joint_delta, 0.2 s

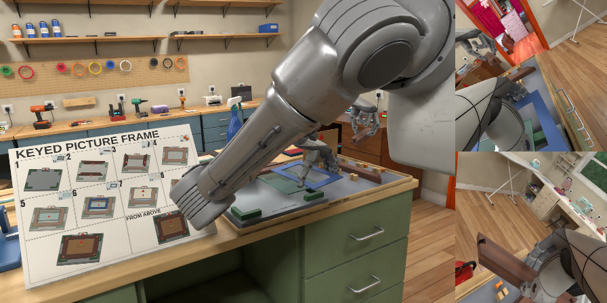R joints 81 62 -95 79 -75 105 7, 543 -358 1006, 0 0 -100, -92 -40 0, 24, tips 15 30 134, 26 70 135, 7 70 135, -11 46 60. L joints 37 29 -56 127 52 -75 2, 441 -45 929, -3 -1 -100, -12 99 -1, 104, tips 8 19 128, 25 -120 130, 7 -118 133, -12 -120 127. Torso joints 796. Base. Camera -189 578 1266, 86 -44 -26, -47 -88 -7

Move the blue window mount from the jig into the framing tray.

R493513511488546502568486t504530489i498484495m499484493r500500500 L488460493491410482591499t499482504i499513503m500510501r501504501 B500500500
